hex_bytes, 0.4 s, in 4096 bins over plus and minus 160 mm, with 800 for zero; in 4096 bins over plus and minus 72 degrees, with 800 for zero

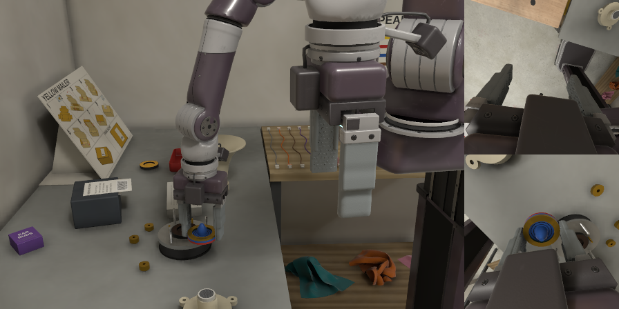R -72 490 863, -1 100 0, -97 -1 26, 57. L 99 204 454, 1 100 0, -9 0 100, 94. Base. Camera 1399, -1 36 93, 100 3 0

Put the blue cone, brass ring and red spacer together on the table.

8D2751ACB7FD8007A77A08008047FE800800800000800800800
